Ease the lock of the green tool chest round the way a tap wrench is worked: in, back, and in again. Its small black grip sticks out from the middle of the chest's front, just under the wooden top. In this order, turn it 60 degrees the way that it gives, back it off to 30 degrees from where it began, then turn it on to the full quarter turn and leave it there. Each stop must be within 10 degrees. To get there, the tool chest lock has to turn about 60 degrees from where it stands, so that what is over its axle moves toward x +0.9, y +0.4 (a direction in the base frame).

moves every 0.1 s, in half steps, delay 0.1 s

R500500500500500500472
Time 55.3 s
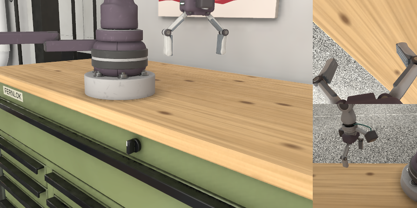C514 R515516409500600500594500534092e492441440

R487504495497488496500
R469508486494468489500
R440516474486440480500
R415524462478414472500
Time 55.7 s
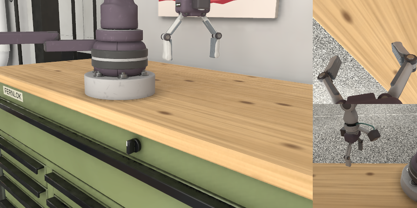C514 R513516408503600499591498542078e491440441

R396534458469396470500
R387540456459388468500
R384546460451384471500
R384552462441386473500
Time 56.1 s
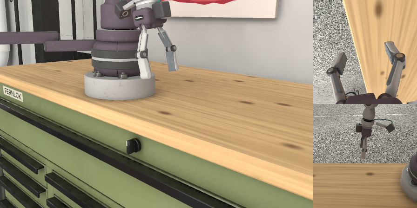C514 R497522402523597490555495583064e484440438

R388562472434388477500
R394574481429392480500
R405586497421396483500
R423600514416400487500
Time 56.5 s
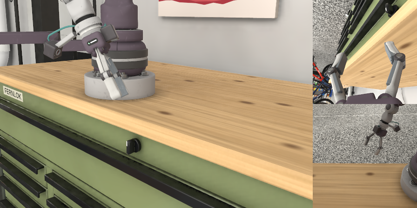C514 R478533397548585479494527596064e467453423

R449600531416410489500
R474594542421422492500
R494576542434440495500
R505556536449456498500
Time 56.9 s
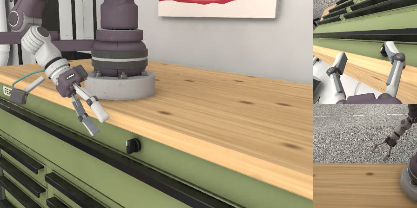C514 R472547401563572471462561570064e454470420

R507536525465472499500
R505520515
R502510508492492500500
hold
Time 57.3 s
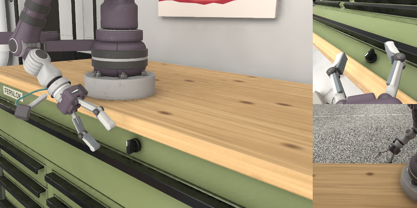C514 R473553405568566468453573550064e448481422

hold
R500500500
R500500500500500500473
R507504503497498496500
R518514507494494489500e504538499
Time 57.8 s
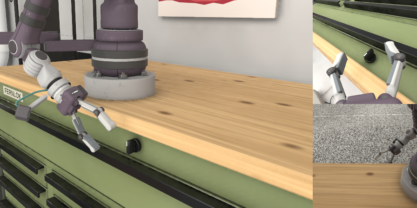C514 R473553405569566469453573549064e448481422

R531522510490492482500e508562500
R541526512487490476500e511574504
R545524511485490475500
R542520508485488475500
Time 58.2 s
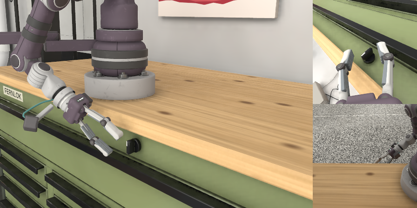C514 R477556407576557468458580543038e449488422

R534516505487490478500
R525510503491492484500
R517506503
hold
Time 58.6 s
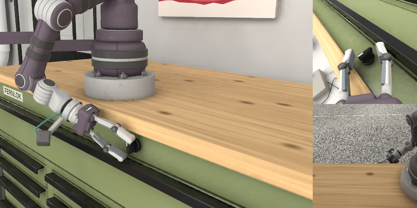C514 R483558408583546469465587536037e449498425

hold
R502502502500500500463
hold
hold
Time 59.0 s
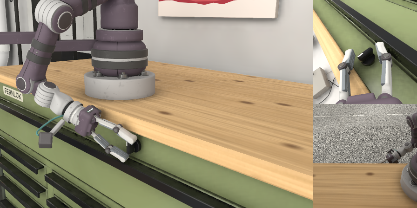C514 R483559408584545469466587535035e449499426

R500500500
hold
hold
hold
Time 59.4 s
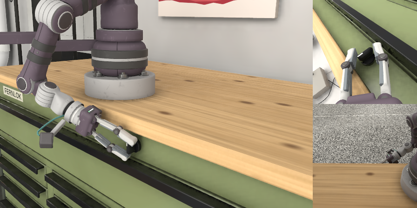C514 R484559408584545469466587535028e449499426

hold
R500500498506500507500
R500500498513500514500e504466481
R500500498523500524500e512442469
R500498498531500530500e523428463
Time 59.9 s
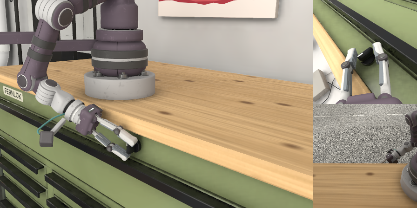C514 R484559408582549471464585538028e449497425

R500498498536498536500
R500498498538498537500
R500498498539500539500
R500500498541500539500
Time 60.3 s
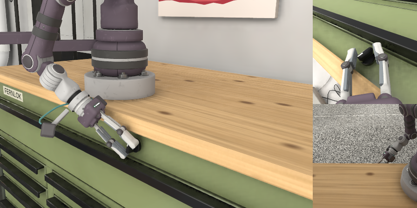C514 R484558407572567482450568553028e454486419

R500500498541500539500
R500500498539500539500
R502500498539500541500
R502500498539500541500
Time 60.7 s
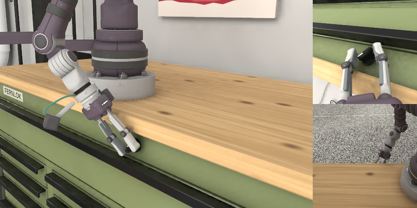C514 R484558407557582498438544565028e464477415

R502500498539500541500
R500500498539498539500
R500500498533498534500
R500500498526498529500
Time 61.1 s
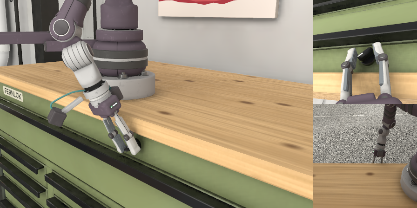C514 R484558407539590517432516571028e473473414

R500502500516498519500
hold
R498502500503498505500
hold
